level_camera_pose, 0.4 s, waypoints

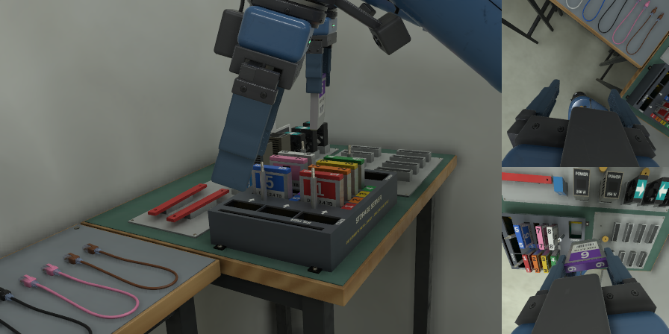R 122 133 967, -5 100 3, 33 -2 94, 70. L -14 115 422, -34 94 5, 16 0 99, 94. Base. Camera 352, -2 29 96, 100 7 0
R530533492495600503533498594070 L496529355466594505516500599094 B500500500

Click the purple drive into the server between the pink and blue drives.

R522529474489599505469492595060 L497529355466594505516500599094
